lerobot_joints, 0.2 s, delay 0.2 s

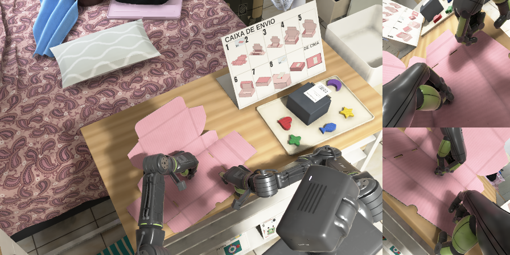R joints 43 29 -64 133 14 -104 68, 393 -70 17, 9 -1 -100, 99 6 9, 25, tips 17 19 106, 16 75 108, 6 44 74, -10 40 66, -21 39 60. L joints 62 18 -57 71 86 -73 -48, 531 6 13, 0 -6 -100, -4 100 -6, 0, tips 13 -57 117, 20 -40 121, 5 -39 119, -10 -43 56, -22 -42 51. Torso joints 334. Base. Camera -99 410 1347, 48 -33 -81, -62 -78 -5
{"right_j1.pos": 42.9, "right_j2.pos": 29.2, "right_j3.pos": -63.8, "right_j4.pos": 132.8, "right_j5.pos": 14.3, "right_j6.pos": -104.5, "right_j7.pos": 67.8, "right_grip.pos": 26, "right_thumb_x.pos": 16.7, "right_thumb_y.pos": 18.9, "right_thumb_z.pos": 106.4, "right_index_x.pos": 16.4, "right_index_y.pos": 75.1, "right_index_z.pos": 107.5, "right_middle_x.pos": 6.0, "right_middle_y.pos": 43.5, "right_middle_z.pos": 74.4, "right_ring_x.pos": -9.9, "right_ring_y.pos": 40.2, "right_ring_z.pos": 66.3, "right_little_x.pos": -21.1, "right_little_y.pos": 38.8, "right_little_z.pos": 59.8, "left_j1.pos": 61.9, "left_j2.pos": 18.2, "left_j3.pos": -57.2, "left_j4.pos": 70.9, "left_j5.pos": 85.9, "left_j6.pos": -72.8, "left_j7.pos": -47.7, "left_grip.pos": 0, "left_thumb_x.pos": 12.6, "left_thumb_y.pos": -57.3, "left_thumb_z.pos": 117.4, "left_index_x.pos": 20.2, "left_index_y.pos": -40.3, "left_index_z.pos": 120.5, "left_middle_x.pos": 4.8, "left_middle_y.pos": -39.2, "left_middle_z.pos": 119.3, "left_ring_x.pos": -9.8, "left_ring_y.pos": -42.6, "left_ring_z.pos": 55.7, "left_little_x.pos": -22.1, "left_little_y.pos": -42.0, "left_little_z.pos": 51.1, "t1.pos": 334.0, "forward.pos": 0.0, "left.pos": 0.0, "turn_left.pos": 0.0}

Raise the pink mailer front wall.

{"right_j1.pos": 41.6, "right_j2.pos": 29.9, "right_j3.pos": -64.3, "right_j4.pos": 129.4, "right_j5.pos": 13.1, "right_j6.pos": -100.0, "right_j7.pos": 67.2, "right_grip.pos": 27, "right_thumb_x.pos": 16.7, "right_thumb_y.pos": 18.7, "right_thumb_z.pos": 106.4, "right_index_x.pos": 16.4, "right_index_y.pos": 75.2, "right_index_z.pos": 107.5, "right_middle_x.pos": 5.9, "right_middle_y.pos": 43.5, "right_middle_z.pos": 74.5, "right_ring_x.pos": -9.9, "right_ring_y.pos": 40.3, "right_ring_z.pos": 66.2, "right_little_x.pos": -20.8, "right_little_y.pos": 38.7, "right_little_z.pos": 59.9, "left_j1.pos": 60.7, "left_j2.pos": 18.1, "left_j3.pos": -57.7, "left_j4.pos": 69.8, "left_j5.pos": 85.3, "left_j6.pos": -72.2, "left_j7.pos": -49.1, "left_grip.pos": 0, "left_thumb_x.pos": 17.7, "left_thumb_y.pos": -66.1, "left_thumb_z.pos": 112.7, "left_index_x.pos": 20.2, "left_index_y.pos": -38.0, "left_index_z.pos": 120.3, "left_middle_x.pos": 5.4, "left_middle_y.pos": -38.4, "left_middle_z.pos": 119.1, "left_ring_x.pos": -9.9, "left_ring_y.pos": -42.4, "left_ring_z.pos": 55.8, "left_little_x.pos": -21.5, "left_little_y.pos": -41.2, "left_little_z.pos": 51.4, "t1.pos": 333.5, "forward.pos": 0.1, "left.pos": 0.0, "turn_left.pos": 0.0}
